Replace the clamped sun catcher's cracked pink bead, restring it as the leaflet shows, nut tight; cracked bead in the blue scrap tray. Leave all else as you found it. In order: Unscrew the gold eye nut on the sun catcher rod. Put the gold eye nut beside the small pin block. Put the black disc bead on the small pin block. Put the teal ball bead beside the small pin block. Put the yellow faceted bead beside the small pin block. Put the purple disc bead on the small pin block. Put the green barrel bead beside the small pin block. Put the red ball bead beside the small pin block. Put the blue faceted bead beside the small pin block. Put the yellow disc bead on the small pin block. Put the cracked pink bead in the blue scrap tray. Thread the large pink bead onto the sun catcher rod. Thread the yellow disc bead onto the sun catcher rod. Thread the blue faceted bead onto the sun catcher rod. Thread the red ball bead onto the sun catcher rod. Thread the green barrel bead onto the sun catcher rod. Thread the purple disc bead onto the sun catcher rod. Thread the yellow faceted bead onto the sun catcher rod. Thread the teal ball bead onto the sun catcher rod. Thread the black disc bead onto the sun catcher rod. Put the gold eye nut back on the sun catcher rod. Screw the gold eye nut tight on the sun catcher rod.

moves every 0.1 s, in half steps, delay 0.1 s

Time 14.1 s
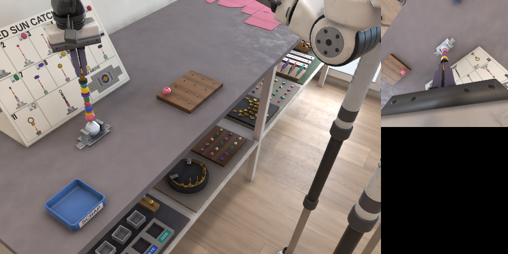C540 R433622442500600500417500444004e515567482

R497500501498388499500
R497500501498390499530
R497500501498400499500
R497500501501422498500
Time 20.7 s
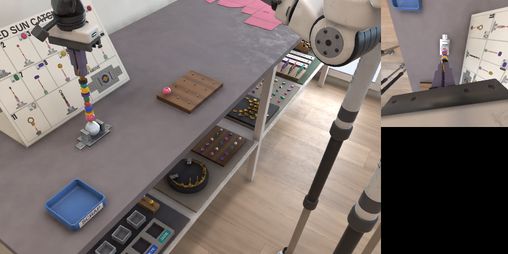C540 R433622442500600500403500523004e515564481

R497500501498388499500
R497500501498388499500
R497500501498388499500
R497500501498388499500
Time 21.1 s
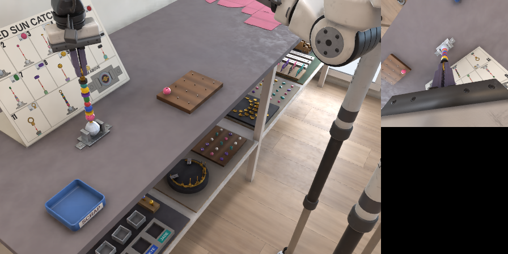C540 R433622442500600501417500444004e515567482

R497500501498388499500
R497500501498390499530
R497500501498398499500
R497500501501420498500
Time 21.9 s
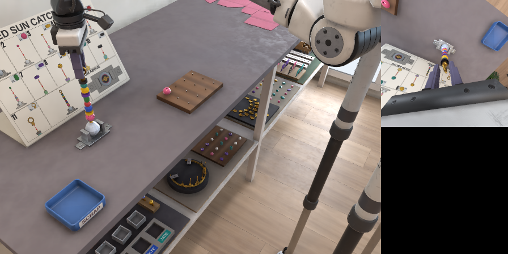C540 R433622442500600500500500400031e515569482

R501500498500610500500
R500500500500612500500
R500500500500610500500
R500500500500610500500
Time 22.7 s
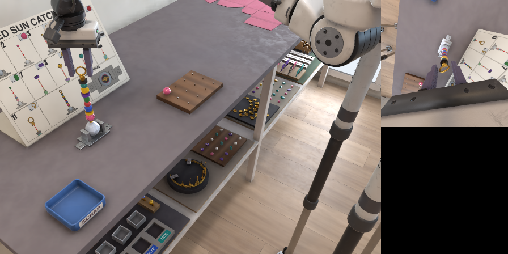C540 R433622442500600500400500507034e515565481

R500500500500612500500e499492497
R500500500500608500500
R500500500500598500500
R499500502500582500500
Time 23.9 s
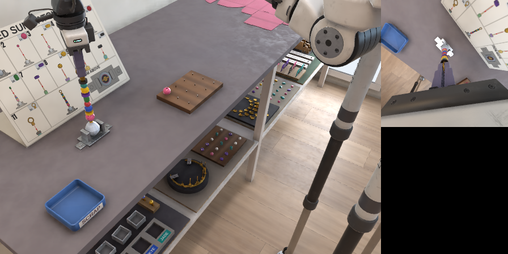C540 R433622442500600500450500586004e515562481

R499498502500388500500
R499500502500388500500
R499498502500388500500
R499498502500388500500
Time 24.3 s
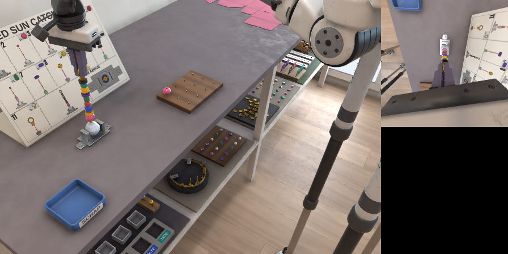C540 R433622442500600500403500523004e515565481

R499498502500388500500
R497500501498388499500
R497498501498388499500
R497498501498388499500
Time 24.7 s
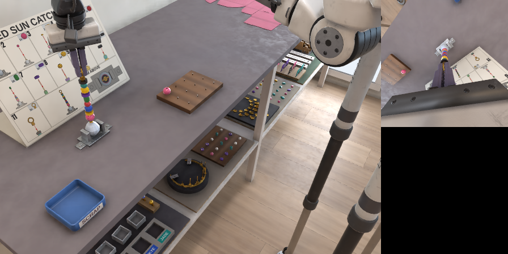C540 R434622442500600500417500444004e515567482

R497498501498388499500
R497500501498388499530
R497498501500398500500
R497498501500422500500
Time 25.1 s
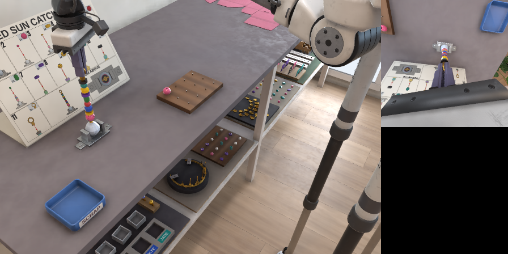C540 R434622442500600500486500401004e515569482

R497498501500484500500
R497500501500550500500
R501500498501588498500
R501500498501604498500
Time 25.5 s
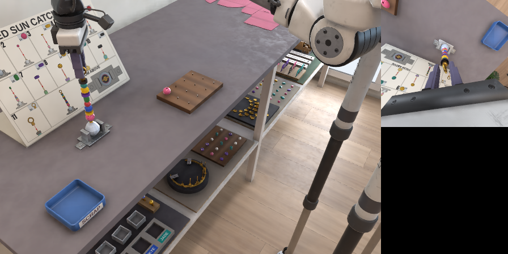C540 R433622442500600500500500400031e515569482

R500500500500610500500
R500500500500610500500
R500500500500610500500
R500500500500610500500
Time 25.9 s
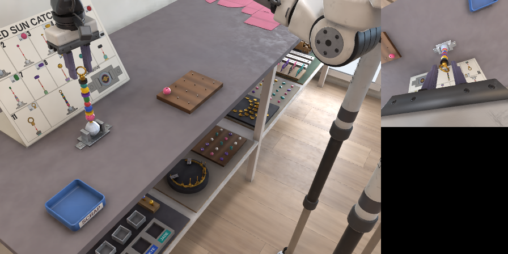C540 R433622442500600500428500431034e515567482

R500500500500610500500
R500500500502610501500
R500500500502610501500
R500500500500610500466e500496500
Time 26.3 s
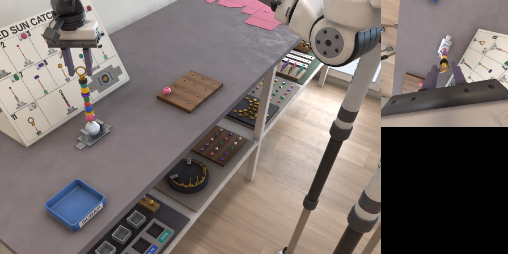C540 R433622442500600500400500507034e515565481

R500500500500610500500
R500500500500610500500
R500500500500600500500
R500500500500576500500
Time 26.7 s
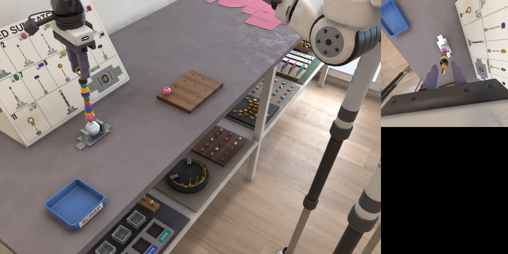C540 R433622442500600500439500579027e515563481

R500500500500514500500
R499500502500450500500
R499500502500410500500
R499500502500394500500
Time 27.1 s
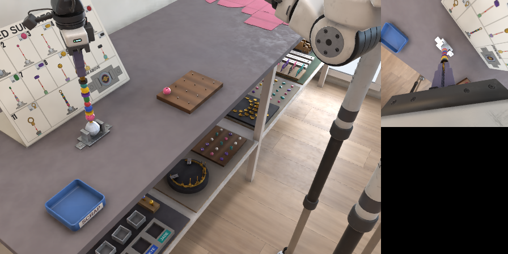C540 R433622442500600500450500587004e515563481

R499500502500390500500
R499500502500390500500
R499500502498388499500
R499500502498388499500
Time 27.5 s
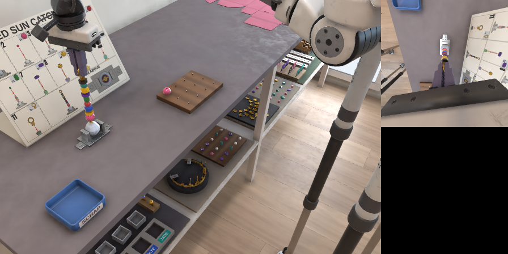C540 R433622442500600500403500523004e515565481

R499500502498390499500
R497500501498390499500
R497500501498388499500
R497500501498388499500
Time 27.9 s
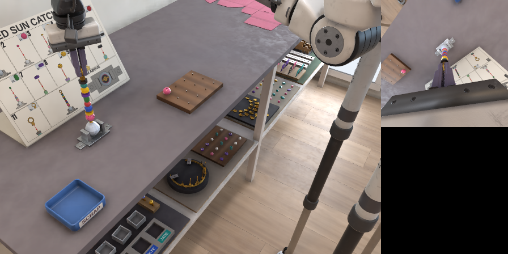C540 R434622442500600501418500443004e515567482

R497500501498390499500
R497500501498392499531
R497500501499400497500
R497500501501422498500
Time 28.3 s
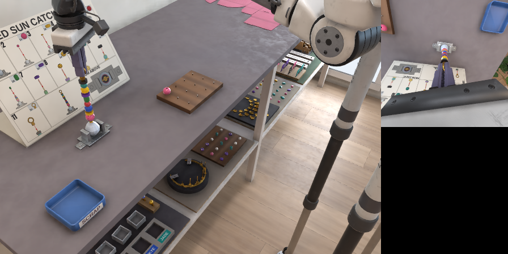C540 R434622442500600500487500401004e515569482

R498500499500486500500
R500500500500552500500
R502500501500590500500
R500500500500604500500
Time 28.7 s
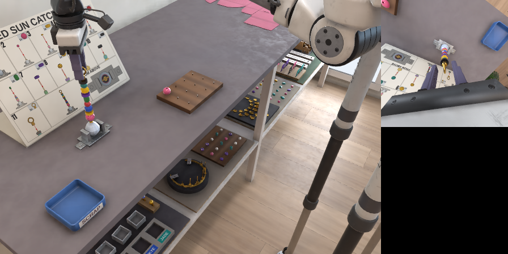C540 R433622442500600500500500400035e515569482

R500500500500610500500
R501500498500610500500
R500500500500610500500
R500498500500610500500
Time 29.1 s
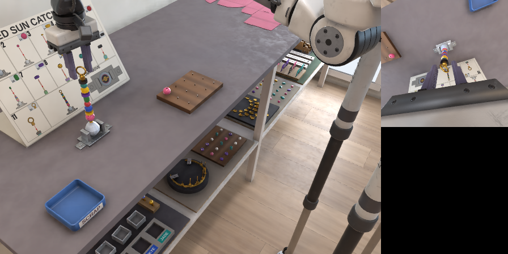C540 R433622442500600500428500431035e515567482

R500500500500610500500
R500500500500610500500
R500500500500612500500
R500500500500612500466
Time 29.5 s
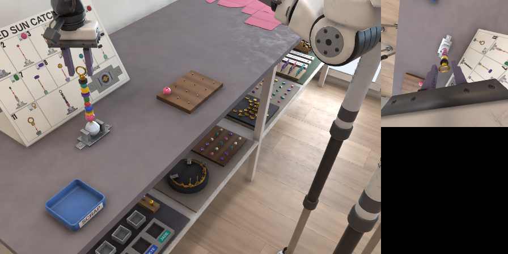C540 R433622442500600500400500507035e515565481

R500500500500610500500
R500500500502608501500
R500500500502598501500
R500500500500582500500
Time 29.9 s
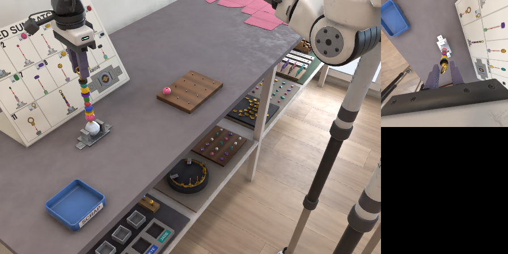C540 R433622442500600500439500579020e515562481

R499500502500550500500e498502499
hold
hold
hold
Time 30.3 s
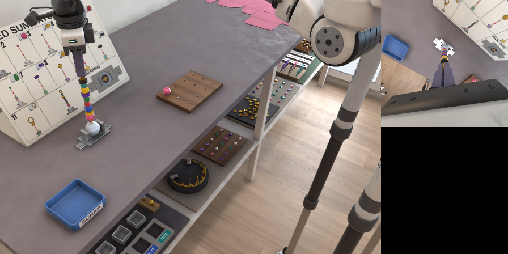C540 R433622442500600500474500597004e515562481

R499500502500464500500
R499500502500428500500
R499500502500406500500
R499500502500394500500
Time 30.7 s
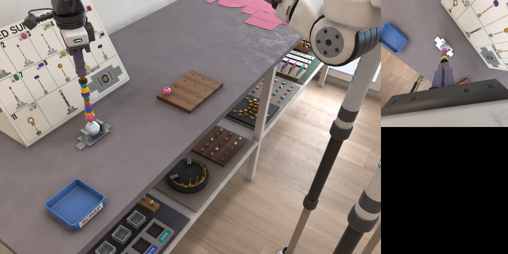C540 R433622442500600500450500587004e515563481

R499500502498390499500
R499500502498388499500
R497500501500388500500
R497500501500388500500
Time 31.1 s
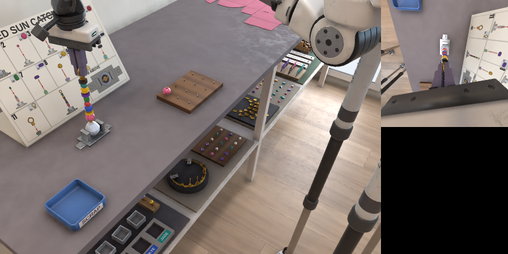C540 R433622442500600500403500523004e515565482

R497500501498388499500
R497500501498390499500
R497500501498390499500
R497500501498388499500
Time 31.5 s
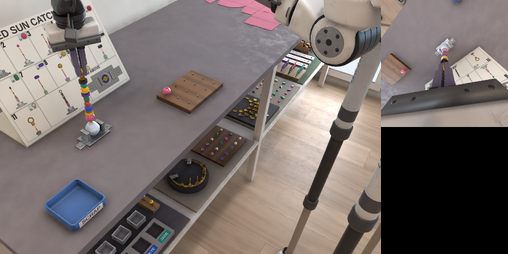C540 R433622442500600500418500443004e515567482

R497500501498388499500
R497500501498390499530
R497500501500400500500
R497500501500422500500
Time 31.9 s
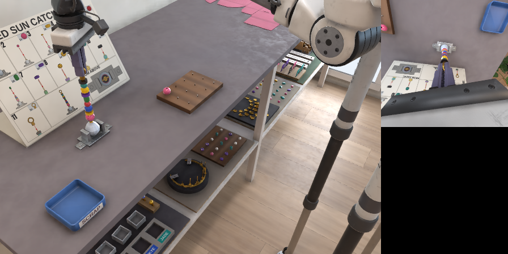C540 R433622442500600500487500401004e515569482

R497500501500486500500
R498500499500550500500
R501500498501588498500
R500500500500604500500
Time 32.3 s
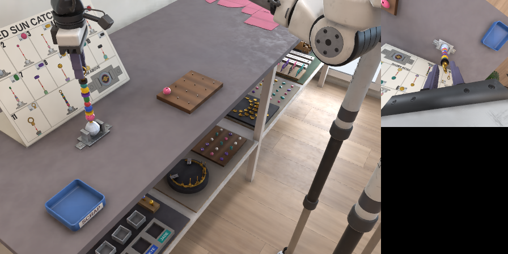C540 R433622442500600500500500400034e515569482

R500500500500610500500
R502500501500612500500
R500500500500610500500
R500498500500610500500
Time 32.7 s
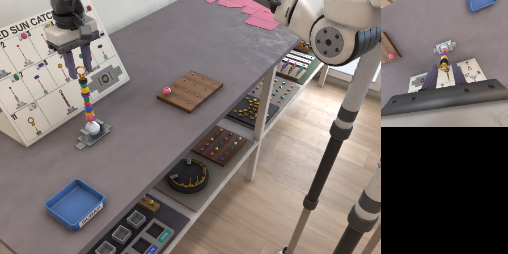C540 R433622442500600500427500431034e515568482

R500500500500610500500
R500500500500610500500
R500500500500610500500
R500500500500610500466
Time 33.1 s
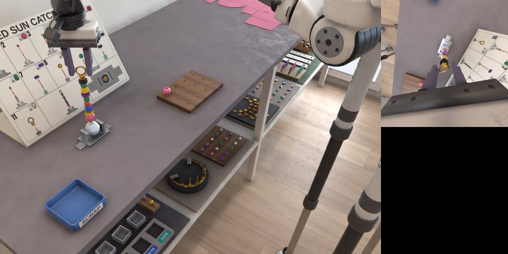C540 R433622442500600500400500507034e515565481

R500500500500612500500
R500500500501610498500
R500500500503598499500
R500500500502576501500e502498501
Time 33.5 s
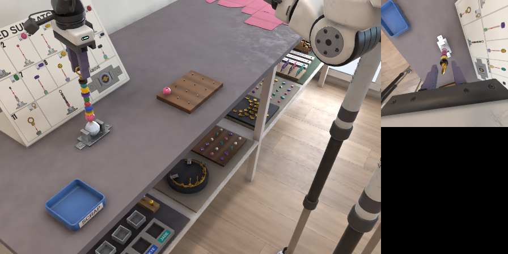C540 R433622442500600500439500579034e515563481

R500500500500514500500
R500500500500450500500
R499500502500410500500
R499500502498394499500
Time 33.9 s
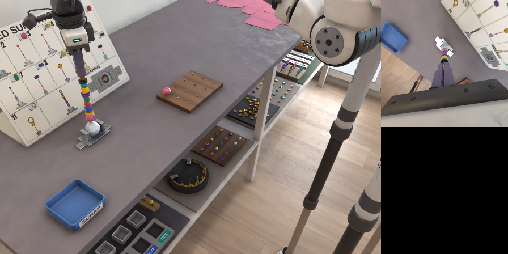C540 R433622442500600500450500587004e515563481

R499500502498390499500
R499500502500388500500
R499500502500388500500
R499500502498390499500
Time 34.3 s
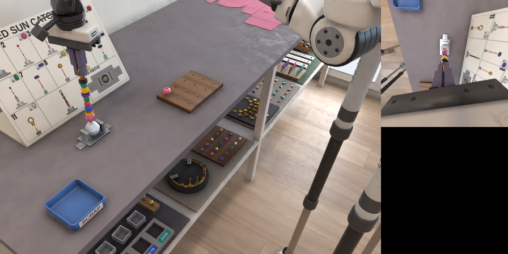C540 R433622442500600500403500523004e515565481

R499500502498390499500
R497500501498390499500
R497500501498390499500
R497500501498388499500
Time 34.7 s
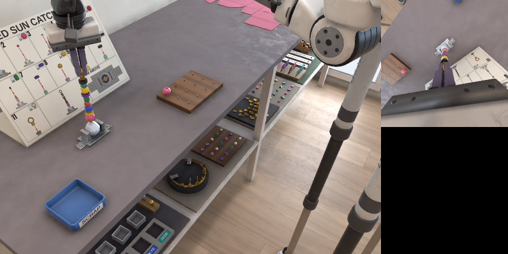C540 R434621442500600501418500443004e515567482

R497500501498388499500
R497500501498392499530
R497500501499402497500
R497500501501422498500
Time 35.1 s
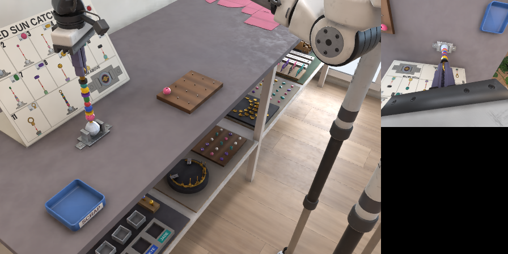C540 R434621442499600500487500401004e515569482

R497500501500486500500
R498500499500552500500
R500500500501590498500
R500500500500604500500
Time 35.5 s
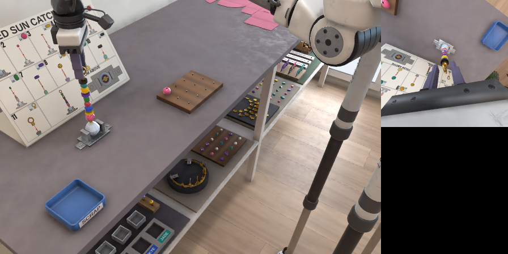C540 R433622442500600500500500400034e515569482

R500500500500608500500
R500500500500610500500
R500500500500612500500
R500500500500610500500
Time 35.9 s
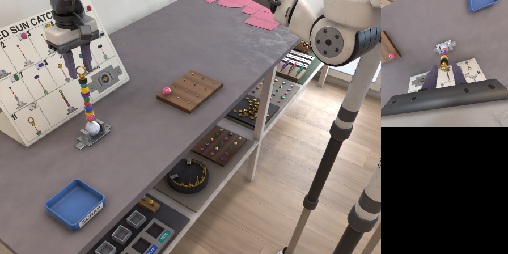C540 R433622442500600500428500431034e515568482

R500500500500610500500
R500500500500610500500
R500500500500610500500
R500500500500610500467
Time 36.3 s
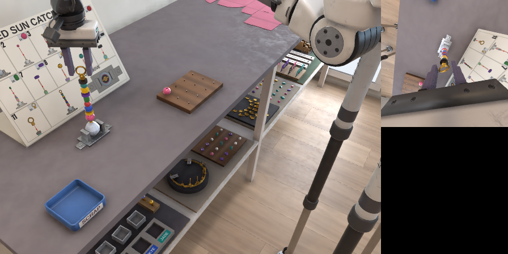C540 R433622442500600500400500507034e515565481

R500500500500610500500
R500500500502610501500
R500500500502600501500
R501498498500578500500
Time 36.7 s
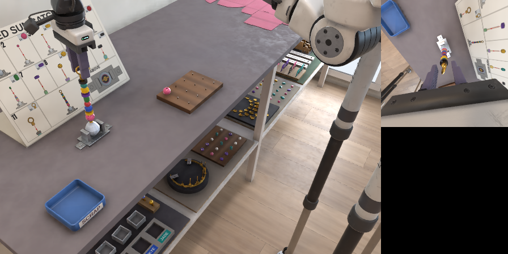C540 R433622442500600500439500579028e515563481

R502498501500518500500
R499498502500456500500
R499498502500420500500
R499496502500404500500
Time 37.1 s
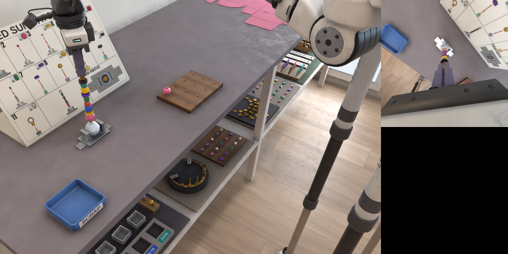C540 R433621442500600500452500588004e515562481

R499494502500400500500
R499494502500402500500
R499496502500412500500
R500498500500426500500
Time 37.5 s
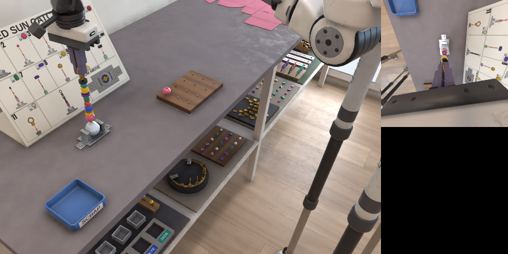C540 R433621442500600500406500534004e515564481

R499498502500456500500
hold
R500500500
hold
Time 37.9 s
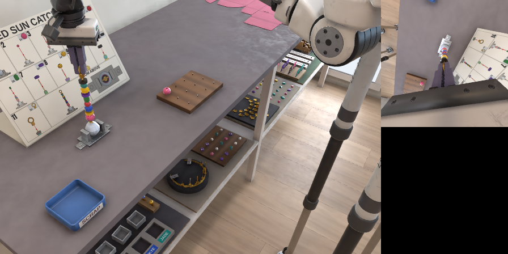C540 R433620442500600500400500499004e515565482

hold
hold
R500486500
R504472501
R514466509500502500500
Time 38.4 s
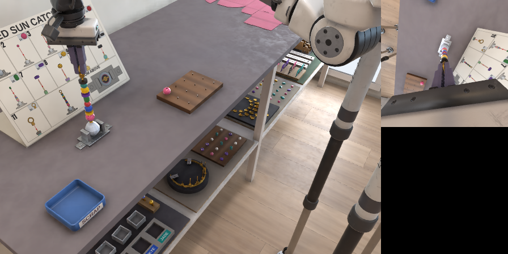C540 R433619442500600500400500499004e515564481

R530468518500508500500
R553482532498514499500
R574502543499518497500e567502553
R585520549501522498500
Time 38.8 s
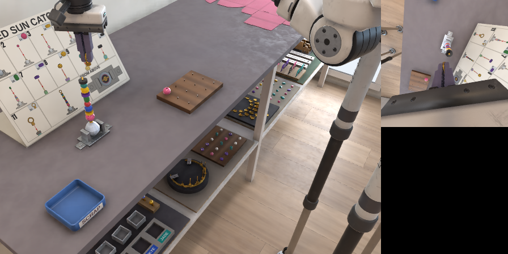C540 R440613446499600500400499505004e521561486

R586530551500522500500
R586538551498520499500
R586544551499520497500
R587546549501520498500
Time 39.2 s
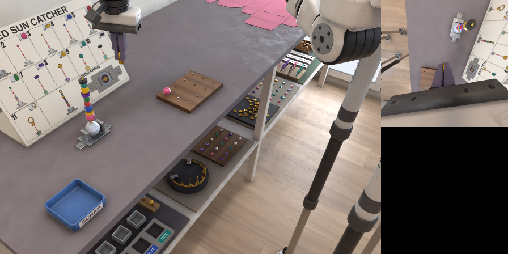C540 R458619457499600500402499521004e540563498

R585546549500520500500
R585544549500520500500
R585544549501520498500
R583546548501518498500
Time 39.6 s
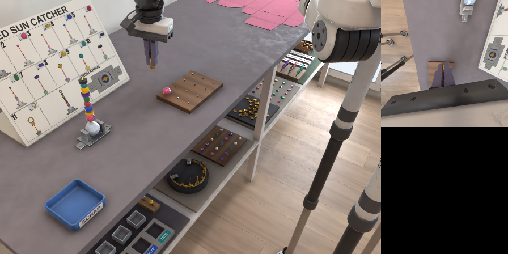C540 R477629468499600500407499536004e560567506

R583546548498518499500
R583546550500520500500
R579550547500520500500
R564556537501516498500
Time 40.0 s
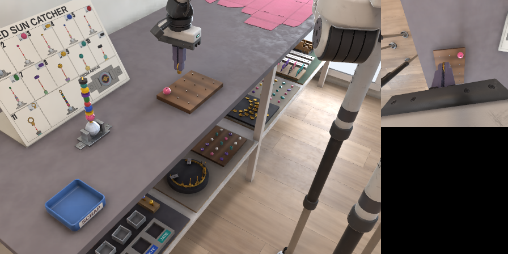C540 R496640479500600500413500549004e581571508

R548560528501512498500e552534496
R532560519500508500500
R520556511500506500500
R509540505
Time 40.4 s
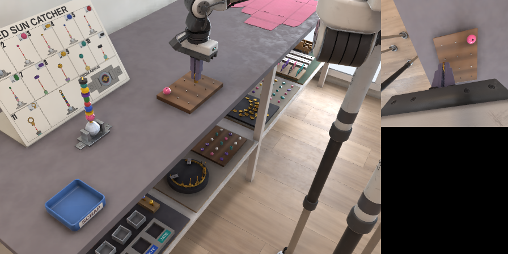C540 R507653486500600500418500557004e594578507

R503526503
R501510503
hold
R500500500
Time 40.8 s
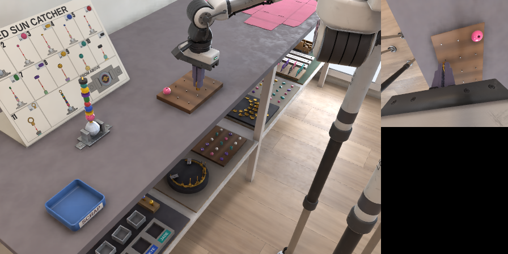C540 R508659487500600500419500558004e594580507

hold
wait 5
R500502500
R500506500
R501510503
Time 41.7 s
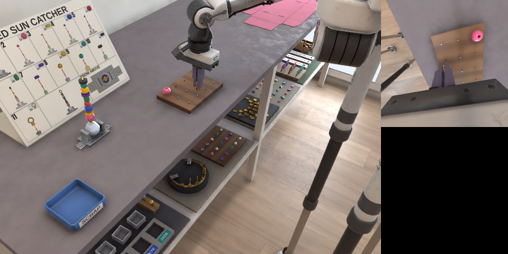C540 R508659487500600500419500558004e594580507

R501510503
R501510503
R499510502
R499510502
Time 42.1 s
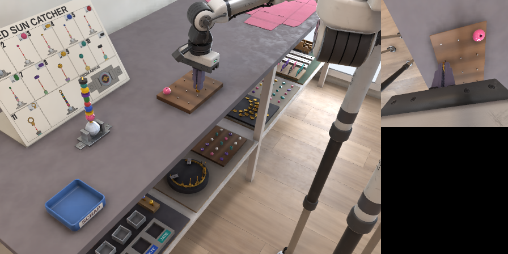C540 R508661487500600500419500558004e594582507

R501510503
R501510503
R500510500
R498510499
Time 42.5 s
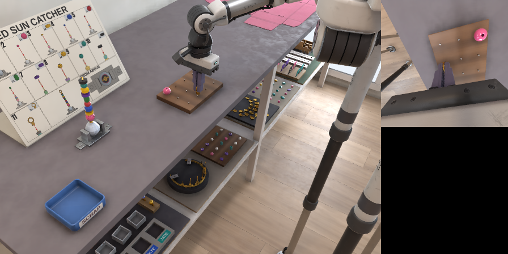C540 R508664488500600500419500558004e594583507

R500510500
R500510500
R500512500
R500508500
